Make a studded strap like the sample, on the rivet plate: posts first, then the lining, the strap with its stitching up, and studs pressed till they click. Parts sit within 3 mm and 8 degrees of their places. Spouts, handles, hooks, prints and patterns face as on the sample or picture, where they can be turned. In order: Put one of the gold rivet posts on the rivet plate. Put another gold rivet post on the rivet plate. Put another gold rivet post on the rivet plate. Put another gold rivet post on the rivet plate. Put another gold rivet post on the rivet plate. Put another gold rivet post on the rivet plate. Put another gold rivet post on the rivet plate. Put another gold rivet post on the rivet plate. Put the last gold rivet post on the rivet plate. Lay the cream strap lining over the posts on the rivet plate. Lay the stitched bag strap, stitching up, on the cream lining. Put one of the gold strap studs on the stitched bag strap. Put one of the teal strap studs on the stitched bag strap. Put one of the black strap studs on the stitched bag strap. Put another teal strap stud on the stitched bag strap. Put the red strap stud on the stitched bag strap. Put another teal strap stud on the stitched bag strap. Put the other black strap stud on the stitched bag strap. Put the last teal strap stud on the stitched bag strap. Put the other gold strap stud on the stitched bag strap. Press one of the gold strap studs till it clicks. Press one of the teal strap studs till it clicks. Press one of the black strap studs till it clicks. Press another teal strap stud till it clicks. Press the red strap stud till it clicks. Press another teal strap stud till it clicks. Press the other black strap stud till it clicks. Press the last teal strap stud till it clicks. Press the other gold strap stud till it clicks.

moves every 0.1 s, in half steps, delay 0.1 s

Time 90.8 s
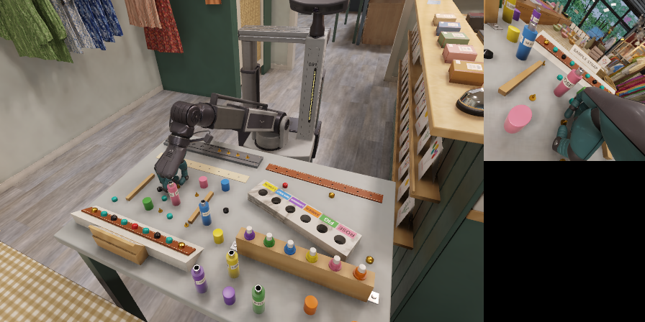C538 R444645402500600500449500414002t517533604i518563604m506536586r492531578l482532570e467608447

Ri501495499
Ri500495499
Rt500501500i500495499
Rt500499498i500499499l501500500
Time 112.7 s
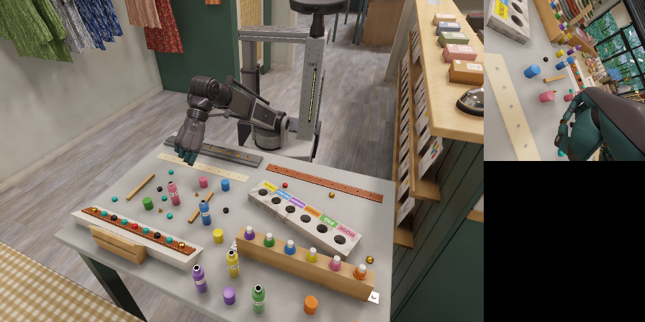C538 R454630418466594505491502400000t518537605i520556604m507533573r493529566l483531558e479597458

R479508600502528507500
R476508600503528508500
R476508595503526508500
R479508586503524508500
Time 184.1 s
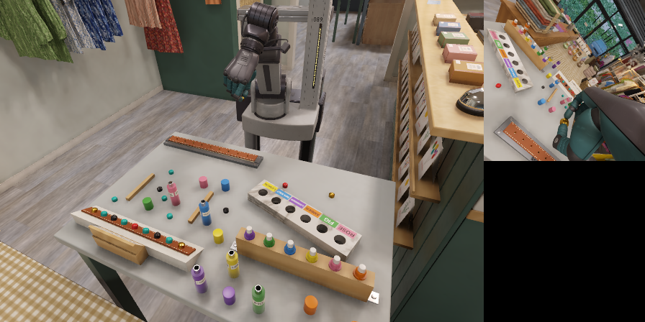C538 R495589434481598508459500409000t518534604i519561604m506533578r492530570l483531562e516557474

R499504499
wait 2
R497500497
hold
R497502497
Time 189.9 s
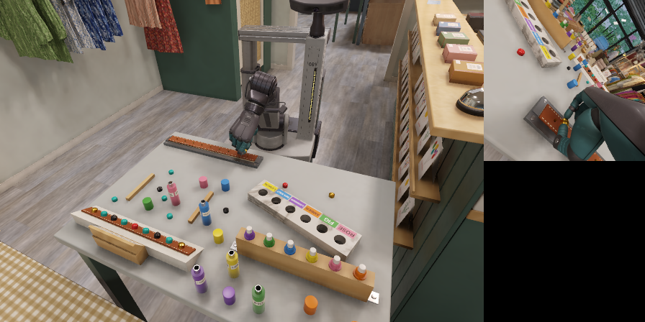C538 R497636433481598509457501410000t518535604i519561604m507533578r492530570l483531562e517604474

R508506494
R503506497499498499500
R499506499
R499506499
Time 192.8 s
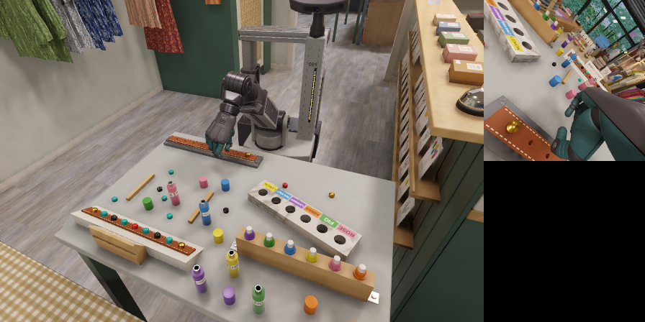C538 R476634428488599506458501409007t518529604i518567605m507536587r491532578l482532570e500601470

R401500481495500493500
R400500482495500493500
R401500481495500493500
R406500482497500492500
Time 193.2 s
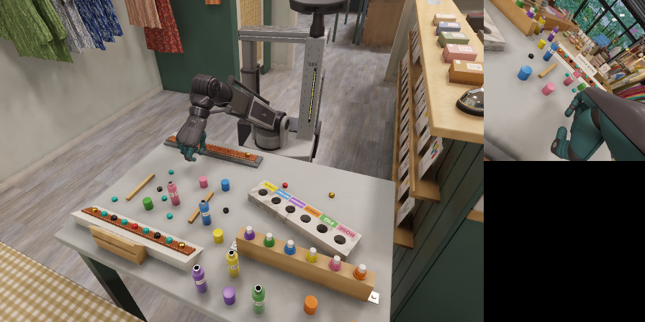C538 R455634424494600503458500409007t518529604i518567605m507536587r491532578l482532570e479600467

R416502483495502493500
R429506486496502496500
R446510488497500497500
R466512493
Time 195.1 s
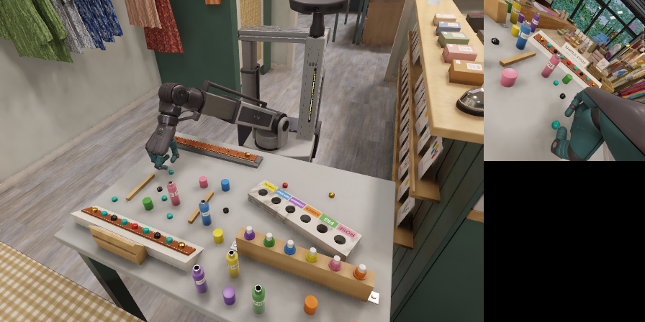C538 R435638420500600500458500409007t518529604i518567605m507536587r491532578l482532570e457602463

R501528496
R500522497
R499516499
hold
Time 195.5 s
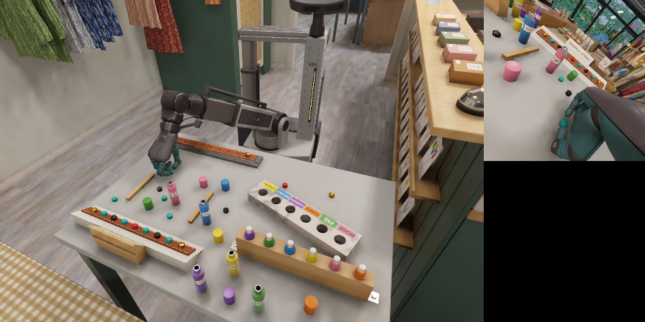C538 R435644420500600500458500409007t518529604i518567605m507536587r491532578l482532570e458607463

hold
R499504499
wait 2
Rt500501500i500499500
Rt500505500i500496500
hold
Ri501496500
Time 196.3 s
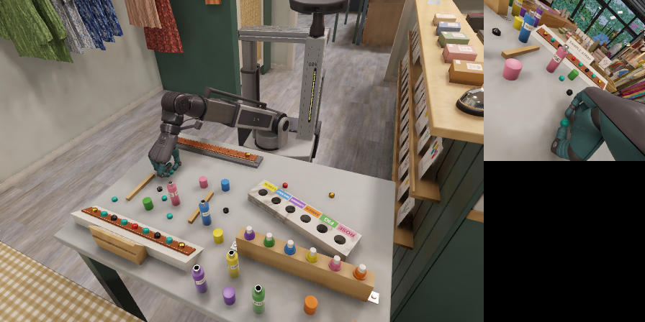C538 R435645420500600500458500409005t518531604i518565604m507536587r491532578l482532570e458608463

Ri501496500
Ri500500501
R500502500t500499499i500499499m500500499r500499498l501500500
Rt500500499i500499499m500499496r500499496l501499497
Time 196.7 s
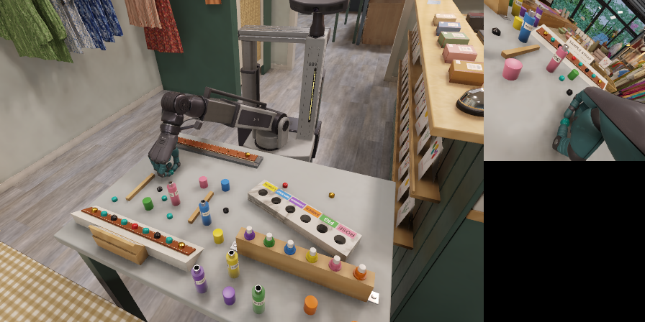C538 R435645420500600500458500409000t518534604i519562604m507536587r491532578l482532570e458608463

Rt500502499i500496499m500498496l501499496
Ri500497499m500498496r500499496
Ri500498500m500498496r500499496l501500497
Rm500499496r500499496l501500497
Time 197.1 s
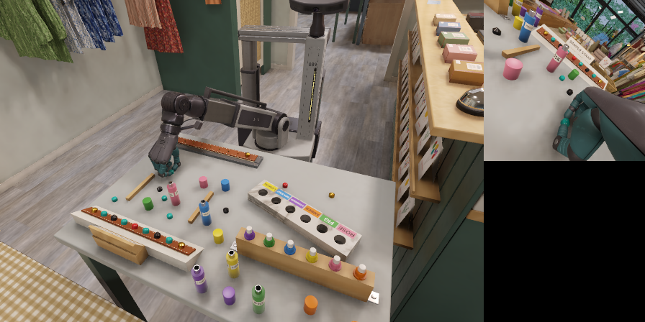C538 R435645420500600500458500409000t518534603i519561604m507534583r491531575l482531566e458608463

Rr500499496
R499500499m500500498r500500497
R503486500
R510474504
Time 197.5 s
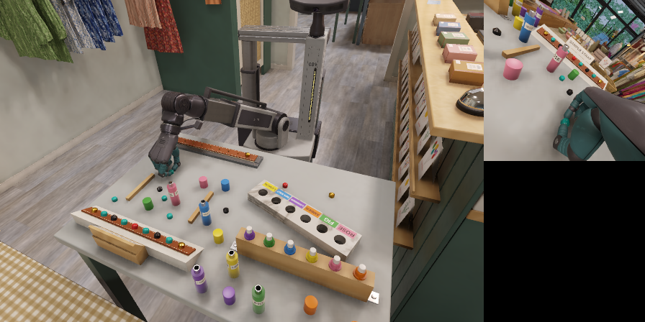C538 R435645420500600500458500409000t518534604i518561604m507533579r492530571l483531563e458608463

R533472511
R556476519
R575482525
R586486530
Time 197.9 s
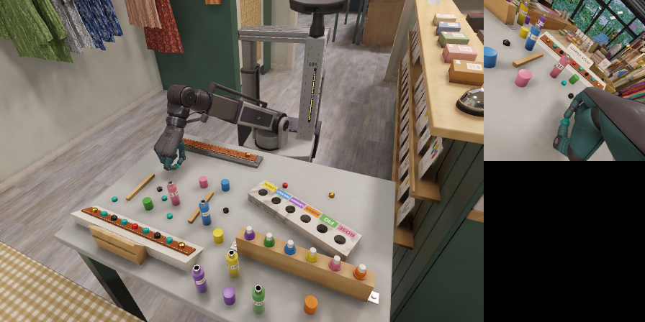C538 R443639422500600500458500409000t518534604i518561605m507534578r492530571l483531563e464604465

R593488531
R593486531
R593486531
R593488531i500497498m500500499r500500498
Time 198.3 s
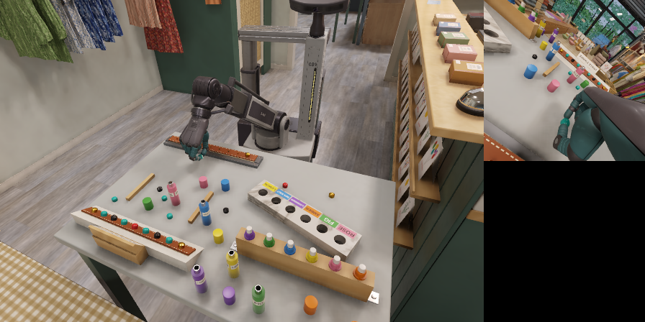C538 R463636429499600500458499409000t518534604i518561605m507534578r492530571l483531563e482602472

R586490530
R575492525l501500500
R562498518m500500499
R546504515
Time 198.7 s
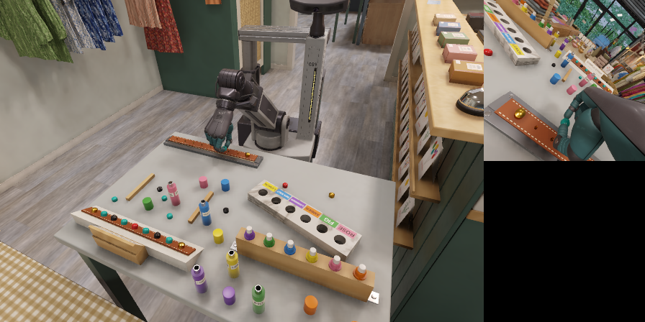C538 R482634435499600500458499409000t518534604i519561604m507534578r492530570l483531563e498602479

R526512507
R507516501
hold
hold
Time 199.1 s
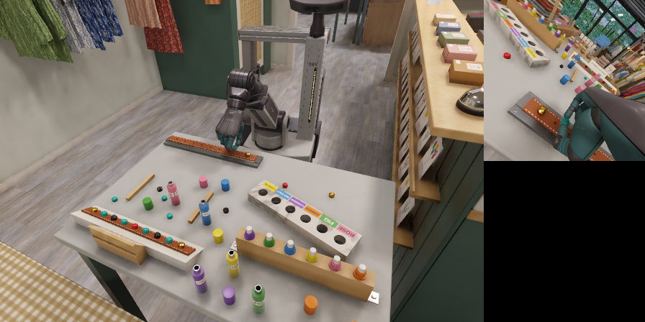C538 R488636437500600500458500409000t518534604i519561604m507534577r492530570l483531562e503604481

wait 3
Ri500498499m500500501r500500499l500500501
hold
hold
R504504496
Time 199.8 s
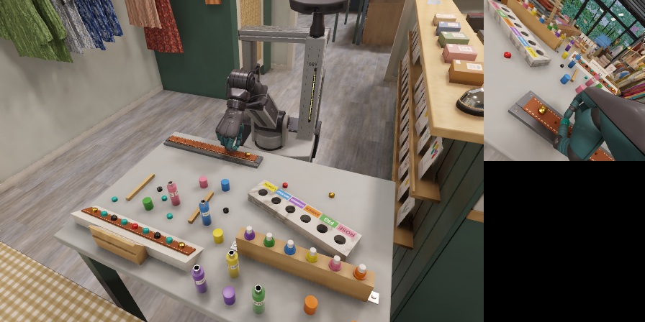C538 R488636437500600500458500409000t518534604i519561604m507534578r492530570l482531563e503604481

R507508493
R508508494
R507508495
R504508496
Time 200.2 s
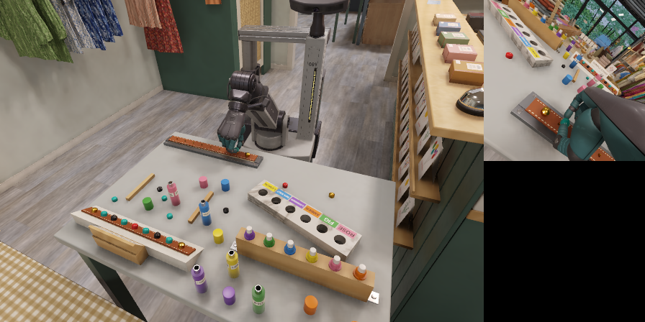C538 R490637436500600500458500409000t518534604i518561604m507534578r492530570l482531563e504605480

R500506497
R499506499
R499506499
R499506499
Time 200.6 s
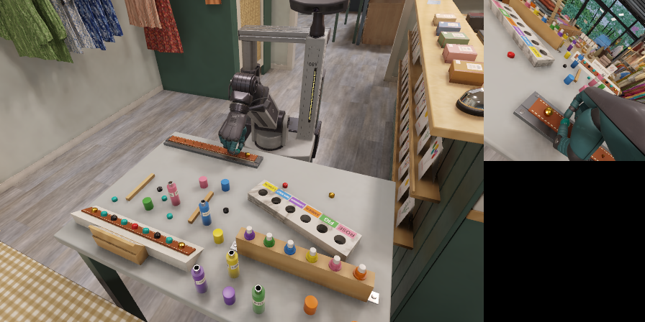C538 R491639436500600500458500409000t518534604i518561604m507534578r492530570l482531563e505606480

R499506499
hold
hold
hold
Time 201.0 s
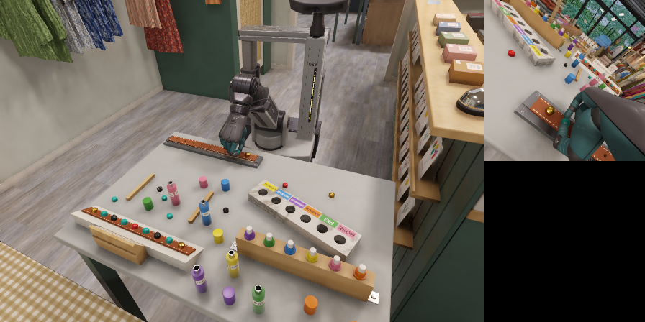C538 R491640436500600500458500409000t518535604i518561604m507534578r492530570l482531563e505607480

Ri500499500
Rt500500499i500500499r500500501
Rt500499500i500501500r499500500
Rr500500499
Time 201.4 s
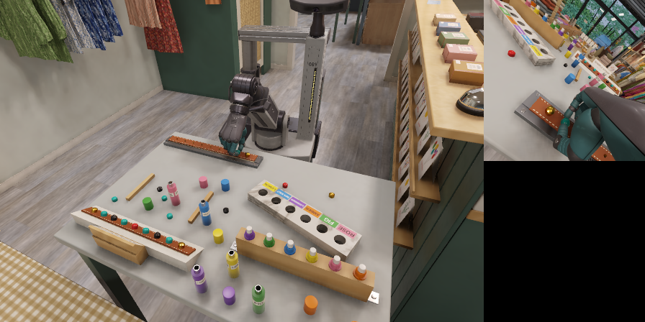C538 R491640436500600500458500409000t518535603i518562604m507534578r492530570l482531563e505607480

Rt500498500i500501500r500500499
Rt500498500i500501500
Rt500495501i499504501
Rt500496501m500500501r500500501l500500501
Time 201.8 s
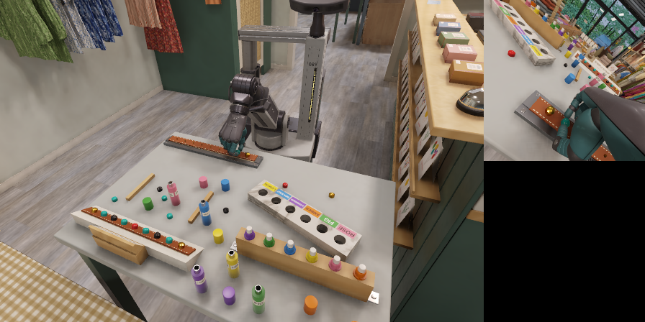C538 R491640436500600500458500409001t518533603i518563604m507534578r492530571l482531563e505607480

Rt500498500m500501504r500501503l500500502
Rm500501505r500500504
R499490499m500501505r499500504l500501502
R499472499m499501504r499501504l500501506
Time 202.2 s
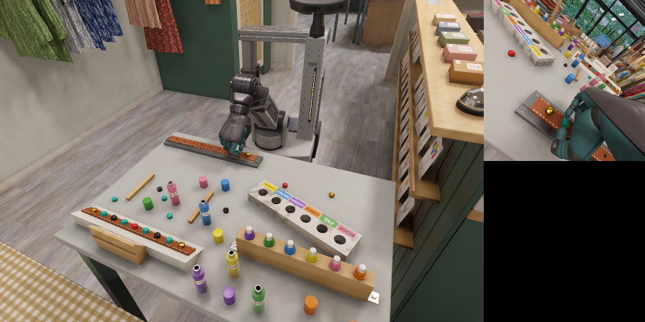C538 R491640436500600500458500409006t518529604i518567605m507534581r492530573l482531565e505607480

R484464491
R462466476500502500500m499501503r500501502l500501502
R439476463500504500500m500501502l500501502
R418490453500506500500
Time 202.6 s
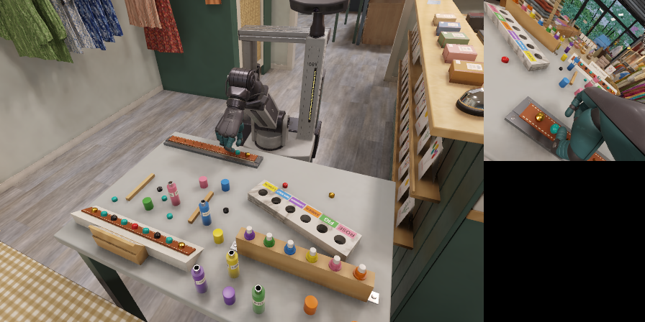C538 R487633434500600500457500410007t518529604i518567605m506535585r491531578l482532569e502601477

R410500448500508500500m500501501
R405504444500510500500
R404506442500510500500
R404506442499508501500
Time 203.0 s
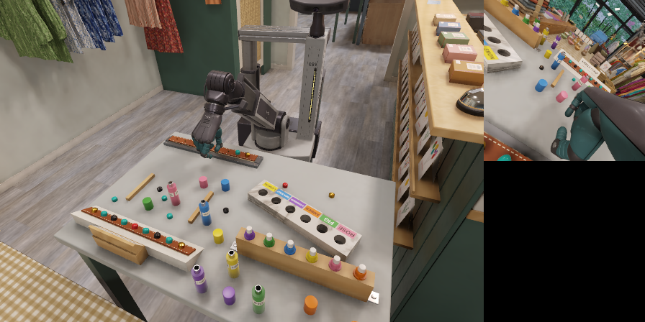C538 R469632423501600500453501412007t518529604i518567605m506536587r491531578l482532570e487598466

R405504444499508501500
R407506445499508501500
R410506448499508501500
R416506450499508501500
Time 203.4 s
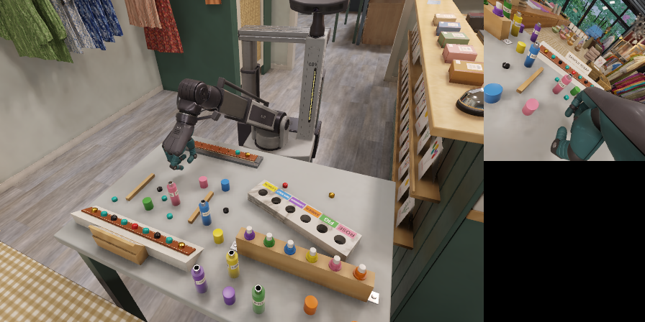C538 R448633412501600500447501415007t518529604i518567605m506536587r491531578l482532570e470597454

R426510457499508501500
R442512466
R464516478
R485518489500502503500
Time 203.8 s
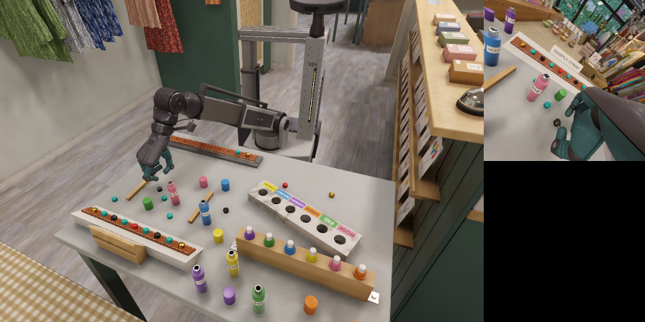C538 R432634403501600500443501418007t518529604i518567605m506536587r491531578l482532570e457598445

R497516497
hold
hold
hold
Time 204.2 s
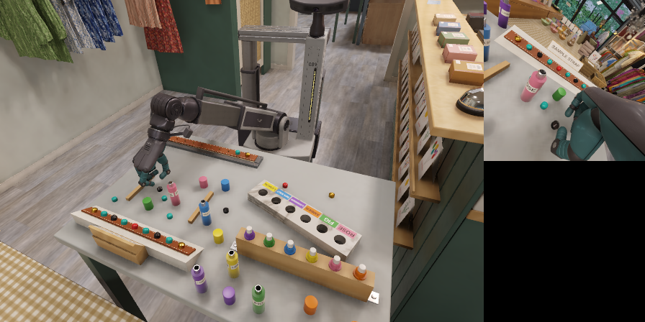C538 R430637401500600500443500418007t518529604i518567605m506536587r491531578l482532570e456600444

hold
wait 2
R500514497
R501526493
R501528493
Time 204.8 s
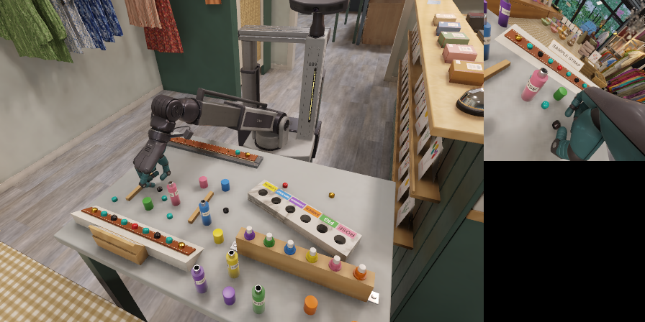C538 R430639401500600500443500418007t518529604i518567605m506536587r491531578l482532570e456601443

R500528497
R500524500
R500516500
hold
